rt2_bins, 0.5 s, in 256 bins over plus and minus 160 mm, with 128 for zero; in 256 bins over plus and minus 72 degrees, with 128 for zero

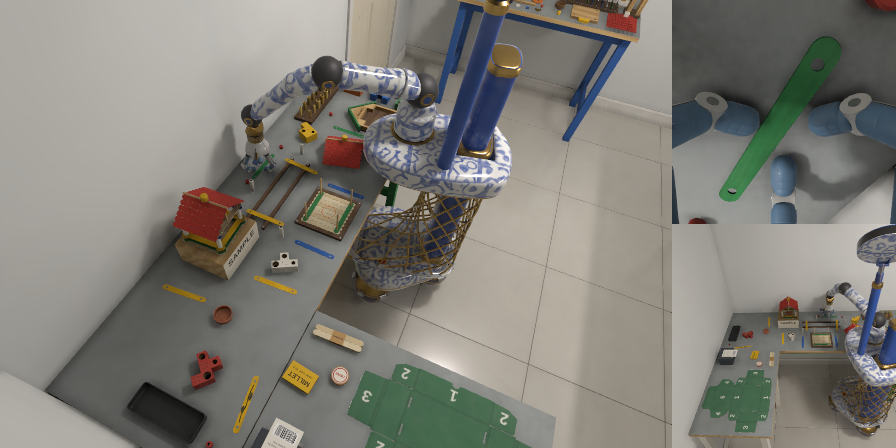R 613 139 -1, 0 1 -100, 96 -27 0, 35, tips 0 -26 132, 22 13 132, -22 13 132. Base. Camera 140 1222 1183, 9 -59 -80, -98 -19 3

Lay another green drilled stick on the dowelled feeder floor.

0 128 128 128 128 128 128 216 128 134 128 123 124 128 133 125 128 128 128 128
